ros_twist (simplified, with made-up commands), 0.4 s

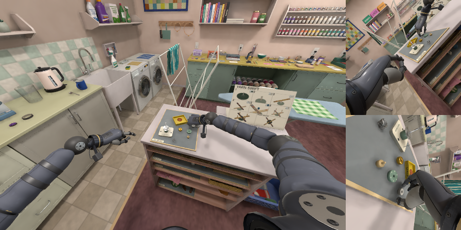R 657 -343 26, 38 -32 -87, 64 77 0, 21, tips 15 22 124, 15 72 125, 6 44 74, -10 40 66, -21 39 60. L 585 113 99, 20 -29 -94, -54 77 -35, 0, tips 33 -78 95, 29 -109 121, 6 -40 64, -9 -37 59, -22 -37 54. Base. Head -17 40. Camera 131 -25 629, 73 -23 -64, -29 -96 0

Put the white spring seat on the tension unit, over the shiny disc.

right_twist: {linear: {x: 0.000, y: 0.000, z: 0.000}, angular: {x: 0.00, y: 0.00, z: 0.00}}
right_gripper: {position: 0.002}
right_thumb: {thumb_x: 0.000, thumb_y: 0.024, thumb_z: -0.001}
right_index: {index_x: 0.000, index_y: -0.023, index_z: -0.001}
right_middle: {middle_x: 0.000, middle_y: 0.000, middle_z: 0.000}
right_ring: {ring_x: 0.000, ring_y: 0.000, ring_z: 0.000}
right_little: {little_x: 0.000, little_y: 0.000, little_z: 0.000}
left_twist: {linear: {x: 0.000, y: 0.000, z: 0.000}, angular: {x: 0.00, y: 0.00, z: 0.00}}
left_gripper: {position: 0.000}
left_thumb: {thumb_x: 0.000, thumb_y: 0.000, thumb_z: 0.000}
left_index: {index_x: 0.000, index_y: 0.000, index_z: 0.000}
left_middle: {middle_x: 0.000, middle_y: 0.000, middle_z: 0.000}
left_ring: {ring_x: 0.000, ring_y: 0.000, ring_z: 0.000}
left_little: {little_x: 0.000, little_y: 0.000, little_z: 0.000}
cmd_vel: {linear: {x: 0.000, y: 0.000}, angular: {z: 0.000}}
head: {pan: 0.00, tilt: 0.00}
